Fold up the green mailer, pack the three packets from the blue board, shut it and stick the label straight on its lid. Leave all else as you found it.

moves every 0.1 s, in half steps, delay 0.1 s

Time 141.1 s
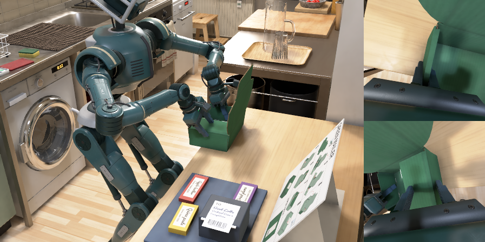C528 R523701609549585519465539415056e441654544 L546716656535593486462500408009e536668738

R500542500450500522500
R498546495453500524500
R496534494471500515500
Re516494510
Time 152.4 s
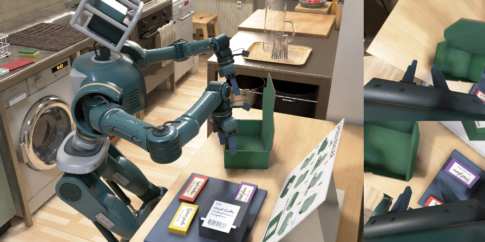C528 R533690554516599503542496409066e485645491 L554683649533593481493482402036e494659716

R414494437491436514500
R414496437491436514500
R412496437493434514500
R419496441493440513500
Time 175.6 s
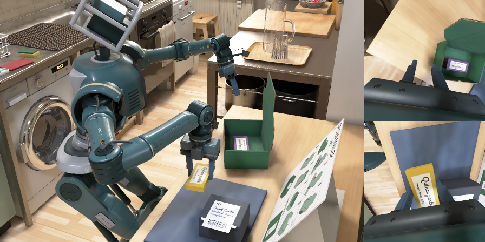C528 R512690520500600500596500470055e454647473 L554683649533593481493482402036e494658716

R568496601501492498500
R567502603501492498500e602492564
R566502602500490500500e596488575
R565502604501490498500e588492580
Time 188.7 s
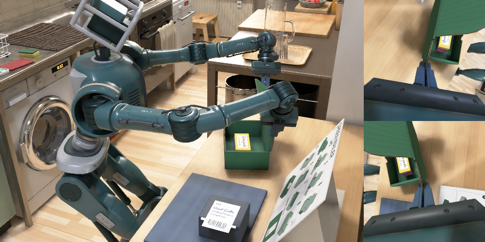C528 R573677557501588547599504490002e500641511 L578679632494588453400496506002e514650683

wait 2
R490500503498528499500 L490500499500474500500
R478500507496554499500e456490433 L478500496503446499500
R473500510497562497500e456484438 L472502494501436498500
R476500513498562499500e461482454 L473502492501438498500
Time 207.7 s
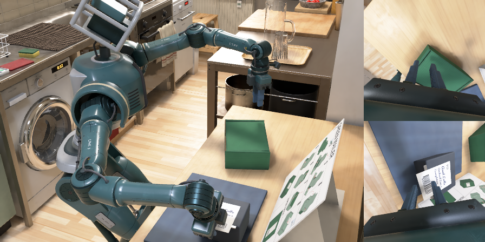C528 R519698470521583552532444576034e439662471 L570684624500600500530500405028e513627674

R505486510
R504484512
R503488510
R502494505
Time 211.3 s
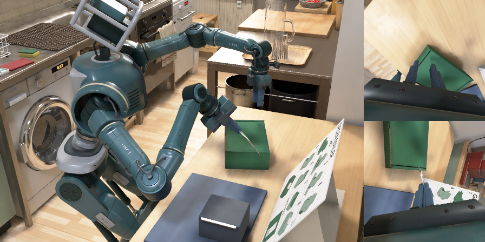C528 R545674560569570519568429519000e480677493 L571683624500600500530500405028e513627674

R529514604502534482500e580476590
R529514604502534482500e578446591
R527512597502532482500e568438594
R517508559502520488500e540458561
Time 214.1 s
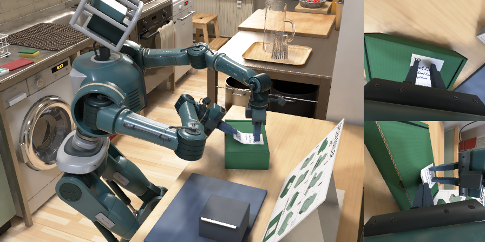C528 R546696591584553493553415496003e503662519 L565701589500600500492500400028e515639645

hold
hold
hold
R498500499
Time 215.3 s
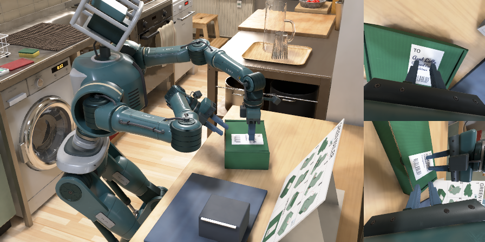C528 R535687579578563494563422495021e500649510 L559700588500600500492500400028e515637648

R496482405502502530500 L460504505
R502486405502502535500 L449484505
R514494407503500539500 L454496505
R525500407504500544500 L471512504
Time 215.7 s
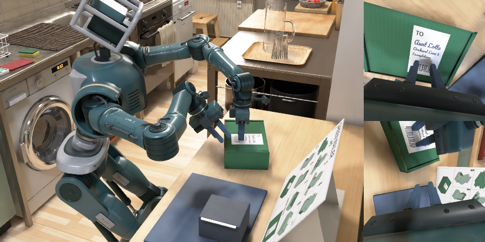C528 R535683558560580495580440493021e483642490 L549700589500600500492500400028e515634655

R530504411505500546500 L487482508
R529504419503500546500 L496438518
R517502451503500529500 L497430544
L498452571
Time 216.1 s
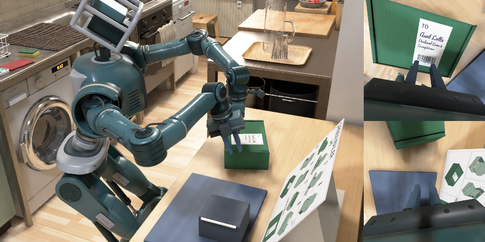C528 R541683540531595498595469492021e476642483 L546692592500600500492500400028e515630659

L497464586
R500500500498500499500 L498466589
L498470589
L498470589e475482576
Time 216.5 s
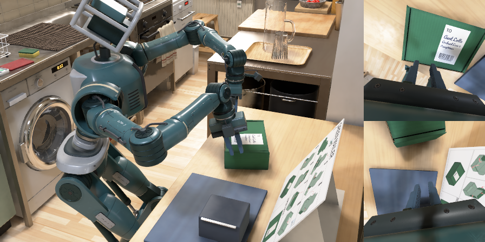C528 R541684539529596498595471492021e476642484 L546684611500600499492499400028e512625675

L497470590
L496468590
L496470588
L498472582
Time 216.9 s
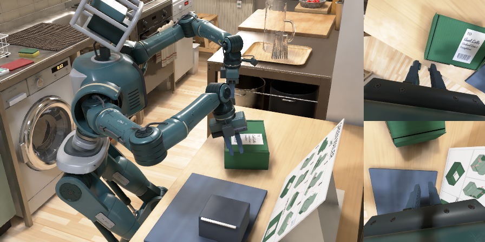C528 R541684539530596498595470492021e476642484 L545677630500600499492499400028e506622692

L499482551
hold
hold
hold
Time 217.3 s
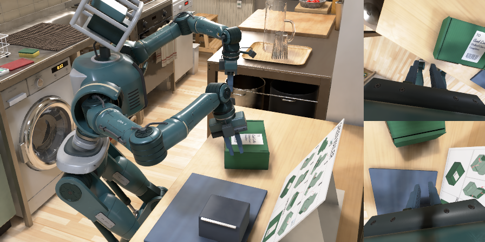C528 R541684539530596498595470492021e476642484 L545674639500600500492500400028e501622701

hold
hold
hold
hold
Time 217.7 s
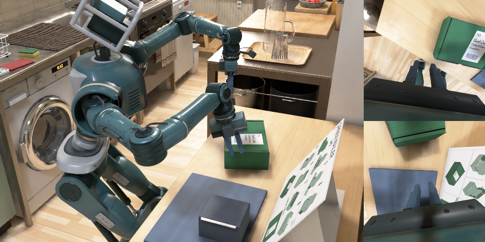C528 R541684539530596498595470492021e476642484 L545674639500600500492500400028e501622701

hold
hold
hold
hold
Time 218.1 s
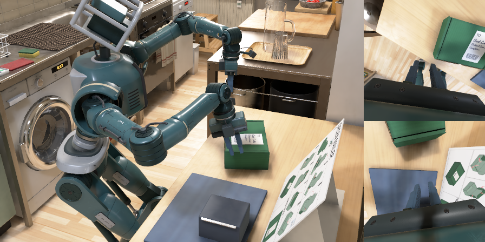C528 R541684539530596498595470492021e476642484 L545674639500600500492500400028e501622700

done
